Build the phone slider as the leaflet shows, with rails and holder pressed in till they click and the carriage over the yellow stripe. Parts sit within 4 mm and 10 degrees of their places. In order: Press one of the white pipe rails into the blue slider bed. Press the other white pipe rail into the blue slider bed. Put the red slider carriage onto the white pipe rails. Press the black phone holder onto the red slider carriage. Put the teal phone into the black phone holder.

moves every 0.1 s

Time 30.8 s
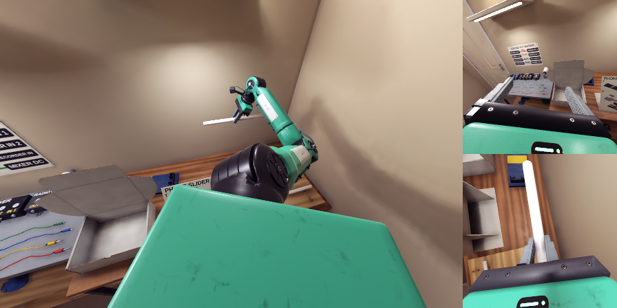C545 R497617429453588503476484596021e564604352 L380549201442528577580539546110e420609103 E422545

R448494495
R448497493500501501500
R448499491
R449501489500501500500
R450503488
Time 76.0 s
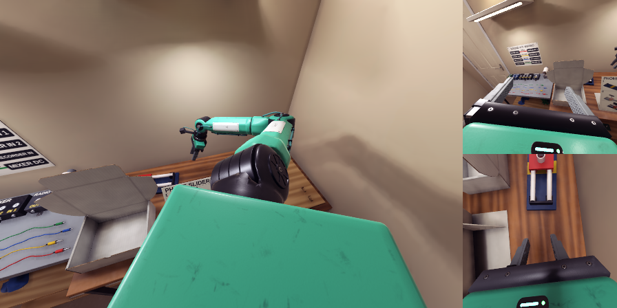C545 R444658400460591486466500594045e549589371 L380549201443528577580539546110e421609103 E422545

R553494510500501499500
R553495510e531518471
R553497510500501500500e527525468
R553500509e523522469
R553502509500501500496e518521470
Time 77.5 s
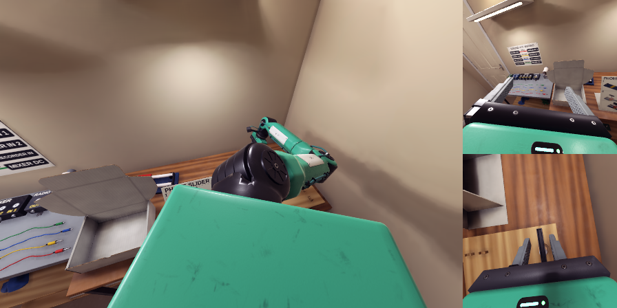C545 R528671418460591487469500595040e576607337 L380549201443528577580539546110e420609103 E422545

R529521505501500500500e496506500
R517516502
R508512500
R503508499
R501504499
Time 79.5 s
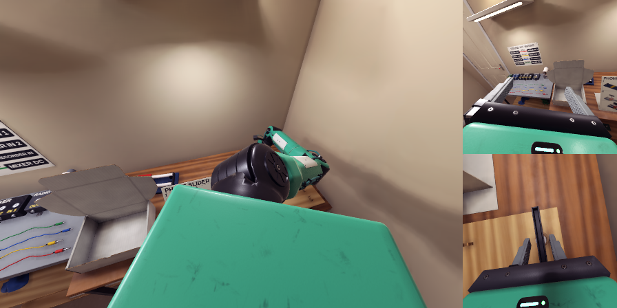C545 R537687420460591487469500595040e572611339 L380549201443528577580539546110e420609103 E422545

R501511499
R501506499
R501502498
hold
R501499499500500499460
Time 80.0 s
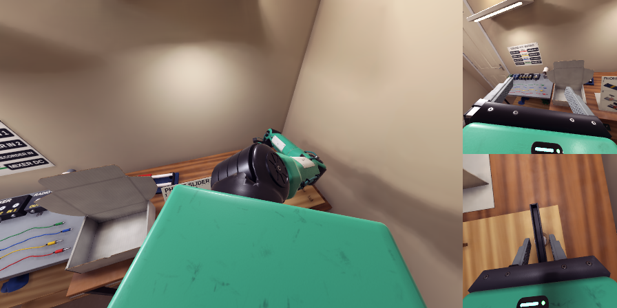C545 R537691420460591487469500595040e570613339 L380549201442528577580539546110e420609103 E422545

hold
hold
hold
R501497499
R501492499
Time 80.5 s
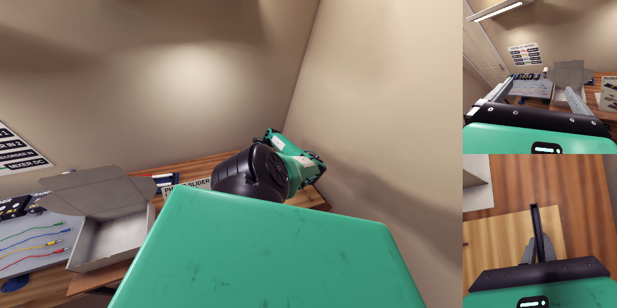C545 R537691420461591487469500595017e570612339 L380549201443528577580539546110e420609103 E422545

R500485499e504498497
R499477498
R498474498
R498479498
R497486498
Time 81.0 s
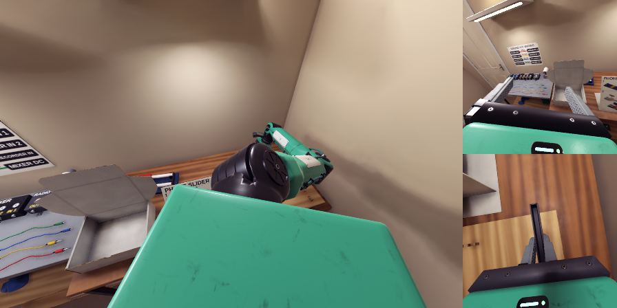C545 R536680420461591487470500595017e574609338 L380549201442528577580539546110e420609103 E422545

hold
R500498499
hold
hold
R496490501
R489480503
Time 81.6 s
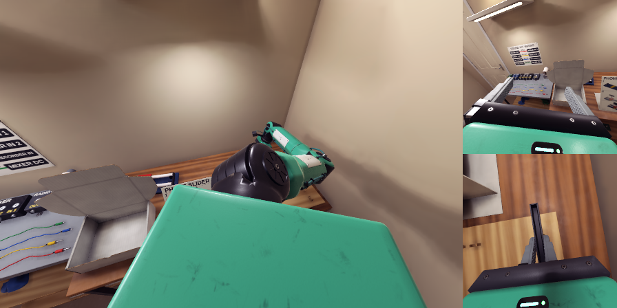C545 R534678420461591487470500595017e575608338 L380549201443528577580539546110e420609103 E422545

R477472506
R466469507e494495512
R459467504
R456468500
R455469497500501501500
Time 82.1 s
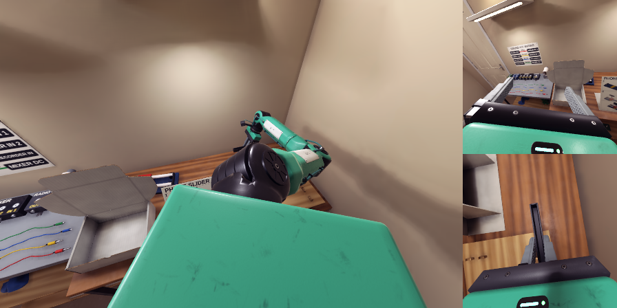C545 R515661423461591488470500595017e573604344 L380549201442528577580539546110e420609103 E422545

R455471495
R453474493500501501500
R452477492499502500500e486500514
R451479491500502500500
R450482489500502501500
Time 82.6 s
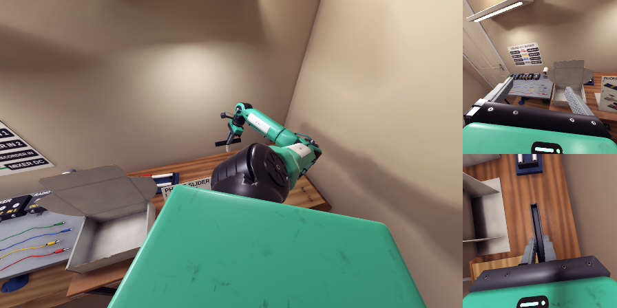C545 R488648420461591489473500596017e566603352 L380549201442528577580539546110e420609103 E422545

R449485488500502501500
R449487487500502501500
R449490486500502500500
R449492486500502500500
R449494486500502501500
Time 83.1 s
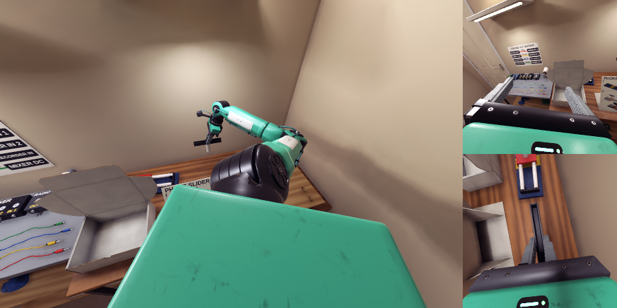C545 R459643413460591490477500597017e555601362 L380549201442528577580539546110e420609103 E422545

R449497485500502501500
R449499484500502501500
R449501484500502501500
R449503484500502501500
R449505484e463485520
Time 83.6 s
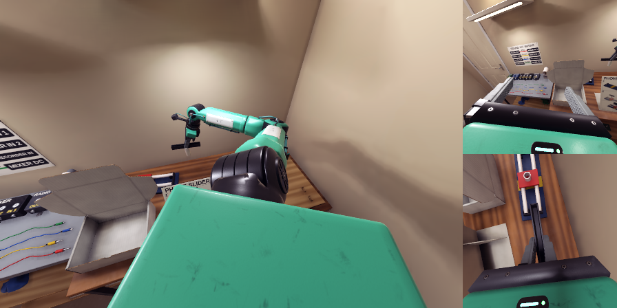C545 R430643405459591491480501598017e539594373 L380549201442528577580539546110e421609103 E422545

R452506485500501500500e462488517
R456506486501502501500e462493513
R459507487
R461509487e462524497
R459510486e458534491
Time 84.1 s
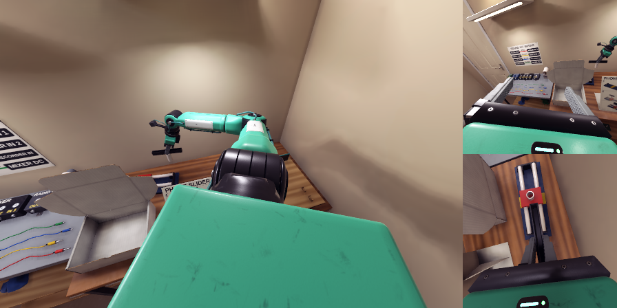C545 R405648397459591493482500598017e519595378 L380549201442528577580539546110e421609103 E422545

R455513484500500500500
R452515483
R451517482
R452519482
R454521483
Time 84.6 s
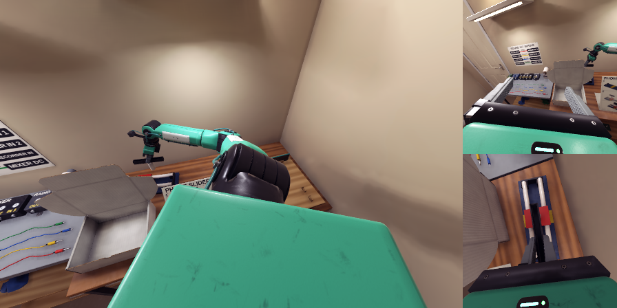C545 R379658389459591492482501598017e493610370 L381550201442528577580539546110e421609103 E422545

R458521484
R467520487
R477517491
R486513494
R493509496
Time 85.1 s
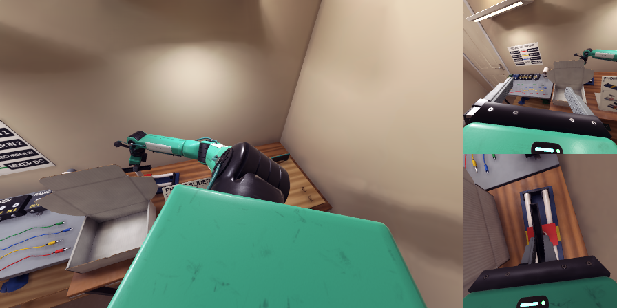C545 R362668383459591492482500598017e475615362 L381550201442528577580539546110e422609103 E422545

R497506498
R499504498
hold
hold
hold
hold
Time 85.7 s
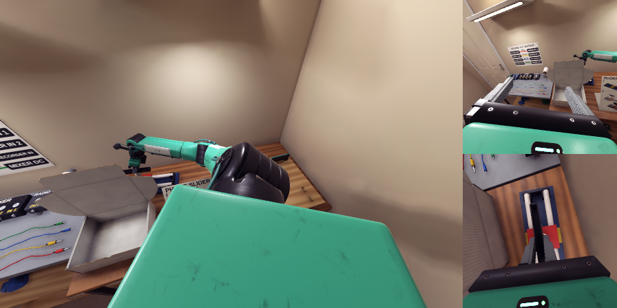C545 R361671382459591492482500598017e474615361 L381549201442528577580539546110e421609103 E422545

hold
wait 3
R502502501
R502506501
R501508500501500501500
R501507500
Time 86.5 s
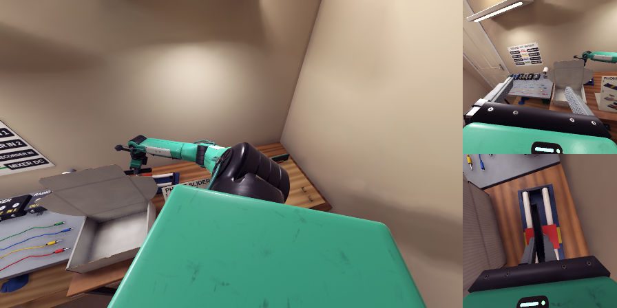C545 R361674383458591493482499598017e474616360 L381549201442528577580539546110e421609103 E422545

R501507500e495505494
R501508500
R501508499
R501510499
R500511500500500499500
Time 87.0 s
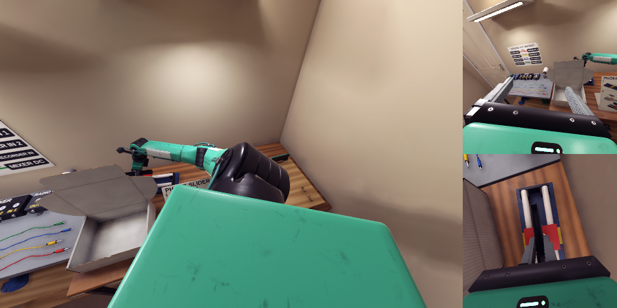C545 R361677383458590493482499598017e473618359 L381550201442528577580539546110e421609103 E422545

R500511500500500498500
R500513500
R500515500
R500514500
R501511500
R501506500
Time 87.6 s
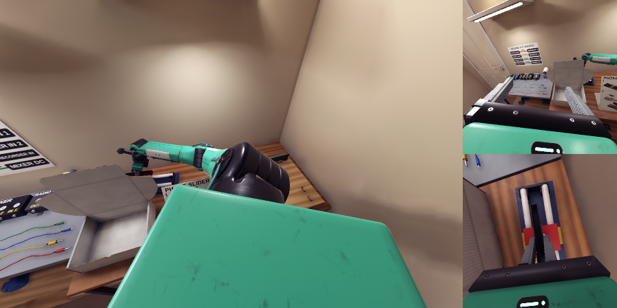C545 R360679384459591493482499598017e470618359 L380550201442527577580539546110e420609104 E422545

R502500500500500500500
R502496500
R502494500
R502493499
hold
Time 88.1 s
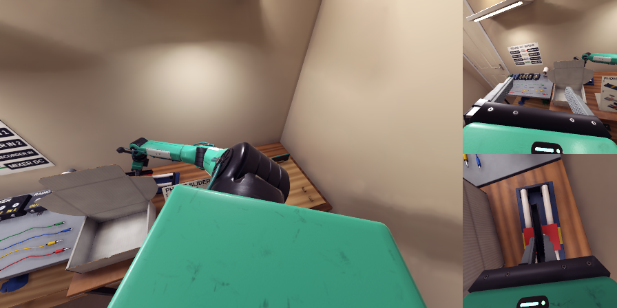C545 R361677383459591493482500598017e473617358 L381549201443528577580539546110e422609103 E422545

hold
hold
hold
hold
hold
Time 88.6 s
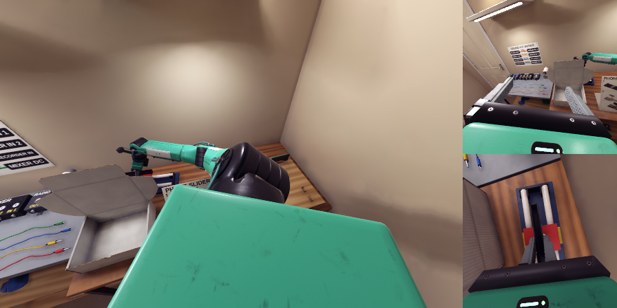C545 R361677383459591493482499598017e473617359 L381549201443528577580539546110e421609103 E422545

R501498499
hold
hold
R500501499
R500503499500501500522
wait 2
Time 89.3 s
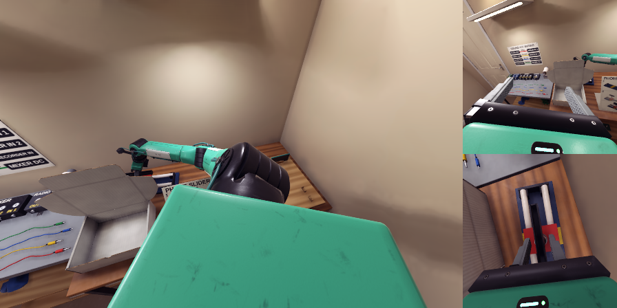C545 R361678383459591493483500599039e472618358 L381550201442528577580539546110e421609103 E422545

R502499499
R502497499
R501488499
R504479500
R520475504
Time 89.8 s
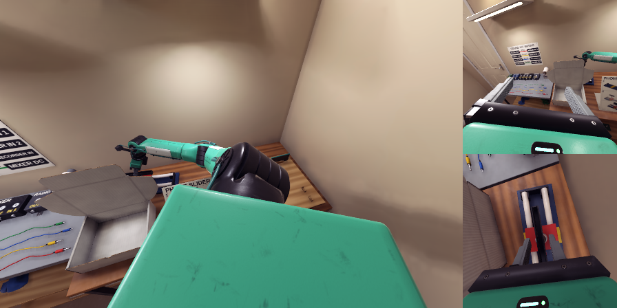C545 R362672383459591493483499599039e474616360 L381550201443528577580539546110e422609103 E422545

R538477508
R548482511e544494518
R552487513500499499500e545492516
R553490513500499497500
R553492513500499497500
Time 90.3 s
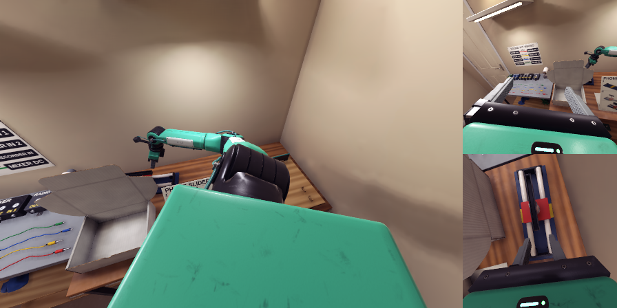C545 R388664390461592494482499598039e498611370 L381549201443528577580539546110e421609103 E422545

R554494513500499496500
R555495514500499496497
R555496515500499496497e540472511
R555497514500499496500e537469509
R552498513500499495500e532466508
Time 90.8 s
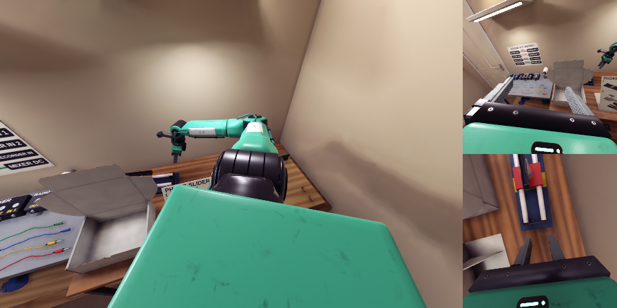C545 R418662398467594494481499598036e523594378 L381549201443528577580539546110e421609103 E422545

R549498513501498495500e530480501
R549498513501498495500e531492495
R552499513500499495500e531496492
R553500514501499495500e531499489
R554501515501499495500e531504486
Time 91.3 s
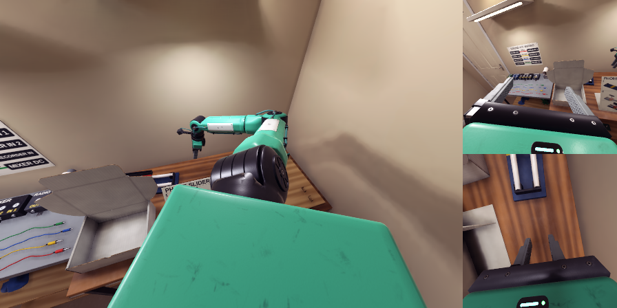C545 R445662407476597495478499597036e541588375 L380549201443528577580539546110e421609103 E422545

R554502515501499495500
R554503515501499494500
R554503515501498494500
R555504515502498494497e524505484
R555505515502499494500e522512481
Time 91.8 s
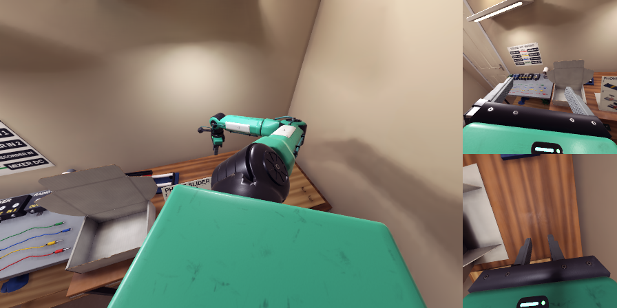C545 R475664416486599497475500597033e556591366 L380549201443528577580539546110e421609103 E422545

R554505515501499495500e518518479
R554506515501499495500e516512482
R554508515502499494500e513513483
R553508514502499494500e512512483
R553508514501499495500e512508485
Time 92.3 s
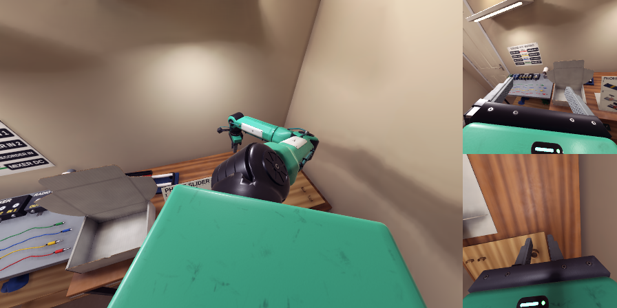C545 R504668425496600499473500596033e565598356 L380549201443528577580539546110e420609103 E422545

R554508514501499495500e511504488
R554509513502499496500e510504488
R553509512502499496500e509504488
R553510511502499496500e507505490
R553509510502499496500e504510489
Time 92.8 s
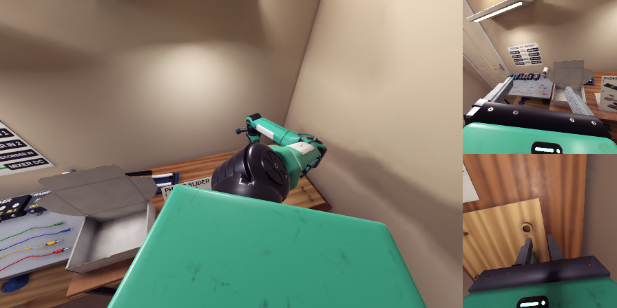C545 R533674432503600501470500596033e570601349 L380549201443528577580539546110e420609103 E422545

R553509508501499496497e504507491
R553509507501499497500e505500494
R554508506e506497495
R554507503501500499500e507496495
R554506501e506496496
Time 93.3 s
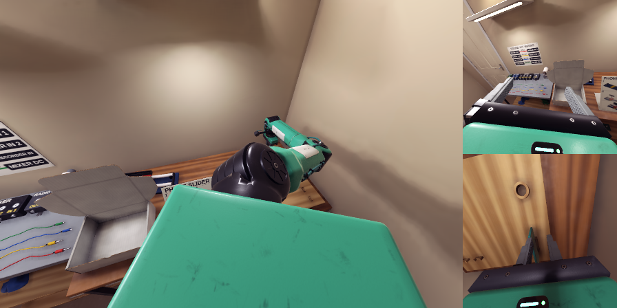C545 R563679436507600502469500595030e573601346 L380549201443528577580539546110e420609103 E422545

R551505498e505497496
R547506497e504498497
R536507496e502500499
R523507497
R512506498
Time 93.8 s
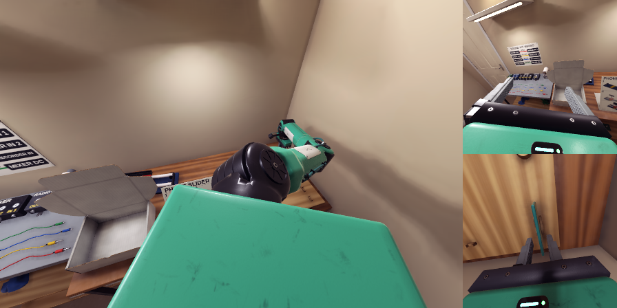C545 R582683435506600502469500595030e574601345 L380549201443528577580539546110e420609103 E422545

R506506498
R503503499
R501501499
hold
hold
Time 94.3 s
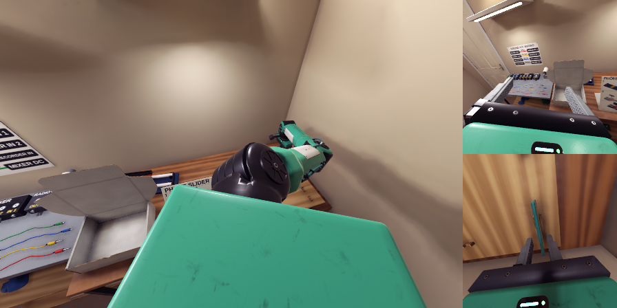C545 R583685435507600502469500595030e573601345 L380549201442528577580539546110e420609103 E422545

R501506498
R501515498500500499500
R501521498
R500523499
R501518499
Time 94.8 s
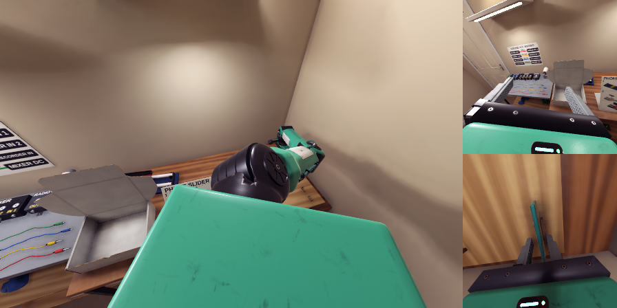C545 R583695434508600502469500595030e569605347 L380549201443528577580539546110e420609103 E422545

R501512500
R500507499
R500504498
R501502498
hold
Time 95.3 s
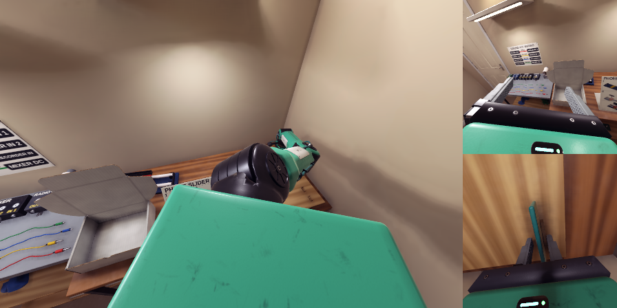C545 R583699435508600502469500595030e566607349 L380549201442528577580539546110e420609103 E422545

hold
R501498499500500500477
hold
hold
R500499499501500500497
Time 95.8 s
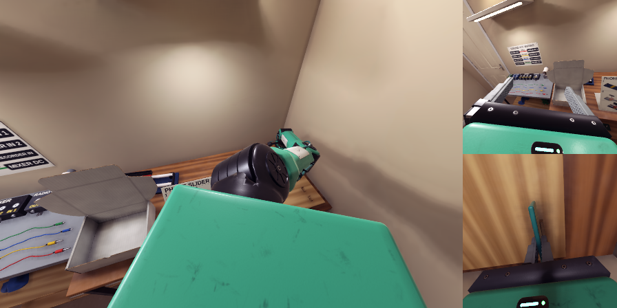C545 R583699435508600502469500595008e566607349 L380549201442528577580539546110e420609103 E422545

R500498499
R501493499500500500500
R500485499e506497496
R499477498e512494492
R498473498
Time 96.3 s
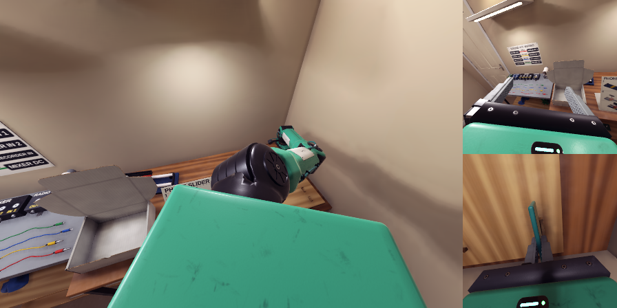C545 R583692434508600502469500595008e570605346 L380550201443528577580539546110e420609103 E422545

R498478498
R497486498
R498493498
hold
hold
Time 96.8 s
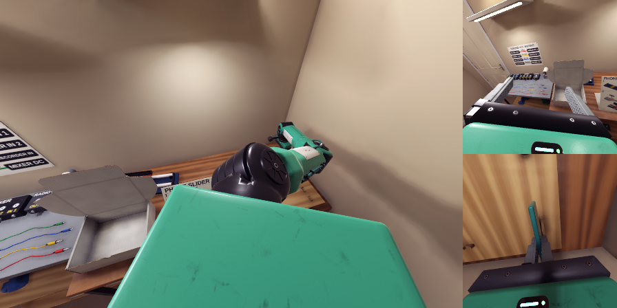C545 R582687434508600502469500595008e573602344 L380549201442528577580539546110e420609103 E422545

hold
R493491501
R484484504
R470481506
R459481507e496499507
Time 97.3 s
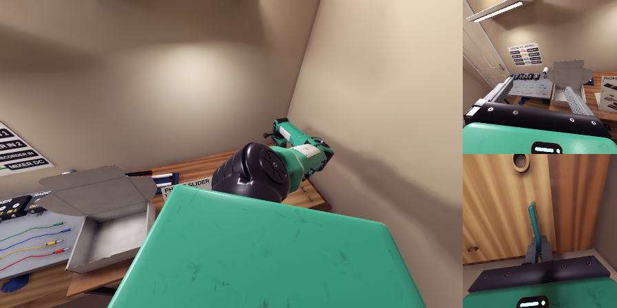C545 R571681437508600503469500595008e574600345 L380549201442528577580539546110e420609103 E422545

R453480506e494500507
R452478504e495497508
R451476500e493504506
R453475496e491510503
R454475494e492506504
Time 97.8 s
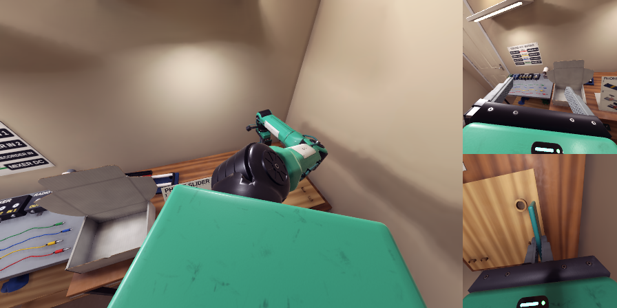C545 R545669437508600503469500595008e571602348 L380550201442528577580539546110e420609103 E422545

R454475492e494500507
R454475490e493499509
R454475489
R453475488
R454476486
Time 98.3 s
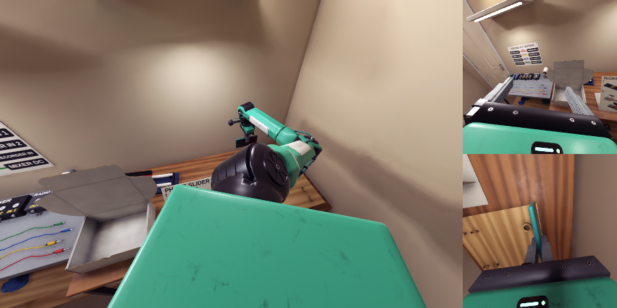C545 R519655432508600503470499595008e567601352 L380549201442528577580539546110e420609103 E422545

R454477485
R453479483
R452481483
R453483483499501500500
R452484482
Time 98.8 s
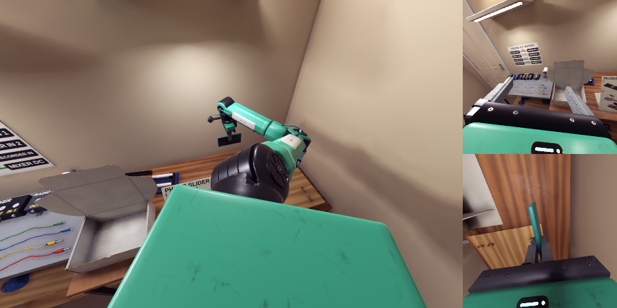C545 R492645423508600503471500596008e559599360 L380549201442528577580539546110e420609103 E422545

R452485482500502501500
R452487482500502501500
R451489481500502501500
R451491481500502500500
R451492482499502500500
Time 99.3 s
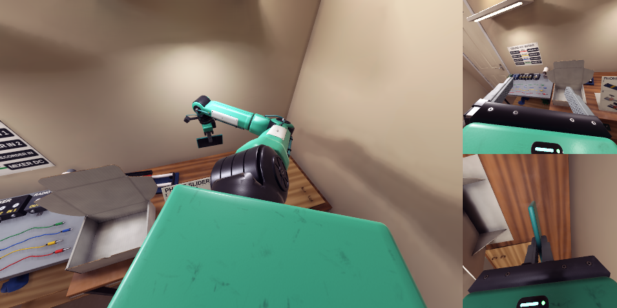C545 R464640413508600502474500597008e545594371 L380549201442528577580539546110e421609103 E422545

R450494482499502501500e465483521
R451496482500502501500e465482519
R458497484500502501500
R466498487500502501500
R470499489500502501500
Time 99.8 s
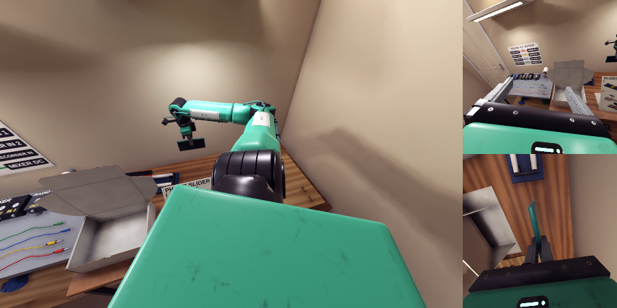C545 R441639405509600502478500598008e528582381 L380549201442528577580539546110e421609103 E422545

R471500490
R472500491500501501500
R471501490500501501500
R467502488500501501500
R459504486500502501500
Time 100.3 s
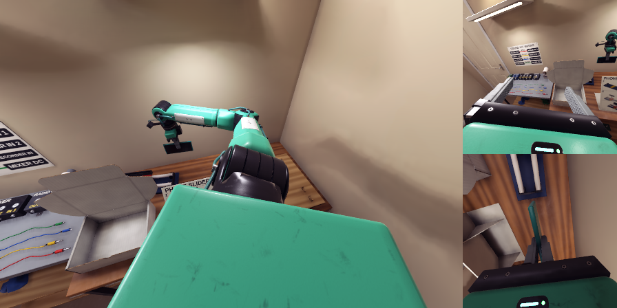C545 R423641400508600501480500598008e512589381 L380549201442528577580539546110e421609103 E422545

R452505484
R449507483501501501500
R450508483
R451510483
R452512484
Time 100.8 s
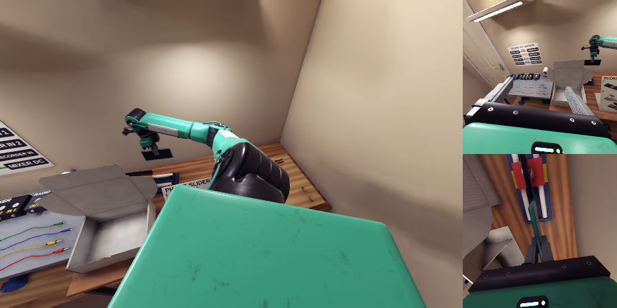C545 R395646391508600501482500598008e485602373 L381549201442528577580539546110e421609103 E422545

R452514485
R452515487e448506475
R453518487e448504472
R457519488
R466517490
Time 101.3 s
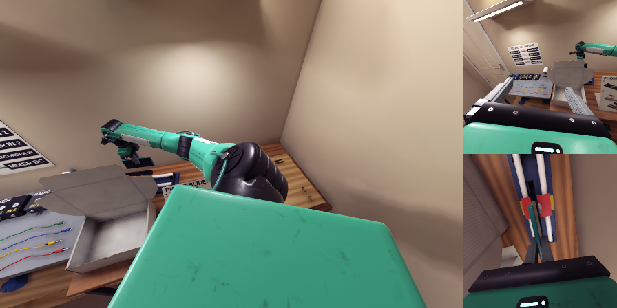C545 R369656385508600501482500598008e458604360 L381549201442528577580539546110e422608103 E422545

R477514493
R487512496
R494509498
R497506499
R498504499
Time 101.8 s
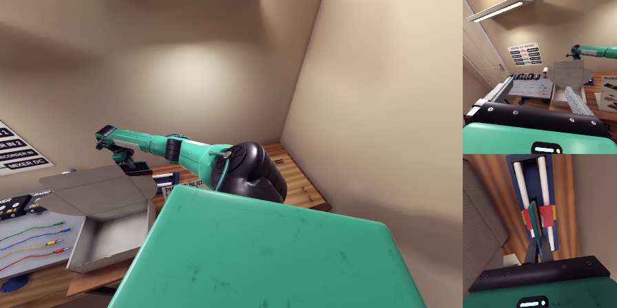C545 R363661383507600501482500598008e448602353 L381549201442528577580539546110e421608103 E422545

hold
R501499499
hold
hold
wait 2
R502499499
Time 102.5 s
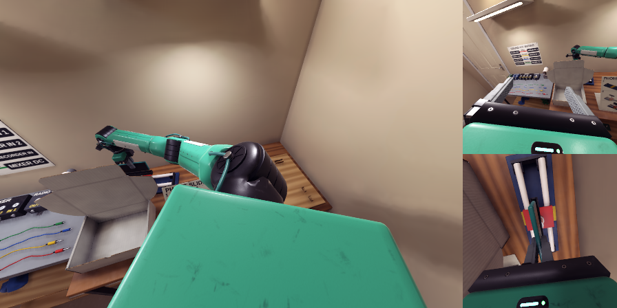C545 R362662383507600501482500598008e448602353 L381549201442528577580539546110e421608103 E422545

hold
hold
R502502499500501500500
R502506499
R501508499500501500500
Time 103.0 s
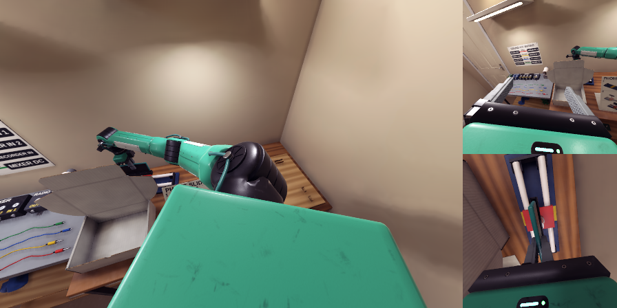C545 R363664383507600501483500599008e448603353 L381549201442528577580539546110e421608103 E422545

R501508500
R502507500
R502507499
R502505499
R501502499
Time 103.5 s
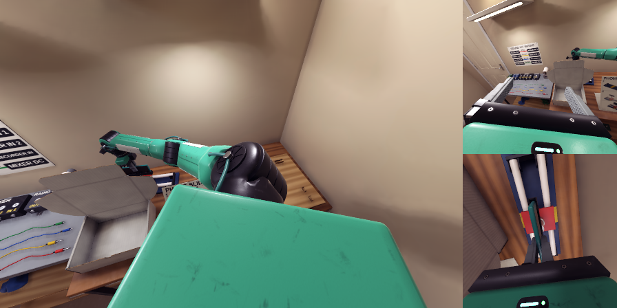C545 R363669383508600501483500599008e447604351 L381549201442528577580539546110e421608103 E422545

R501500499
hold
hold
R502499499500500500522
hold
hold
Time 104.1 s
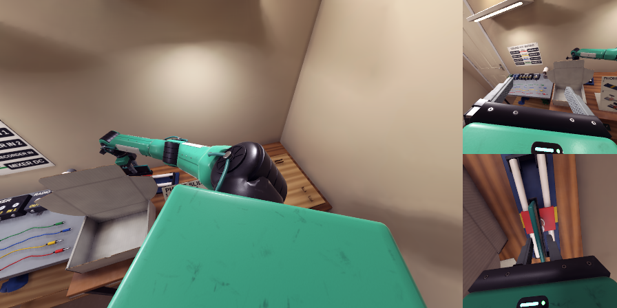C545 R363669383508600501483500599030e446604351 L381549201442528577580539546110e421608103 E422545

R501499499
R501493499
R501483499
R506471500500500500505
R513461502
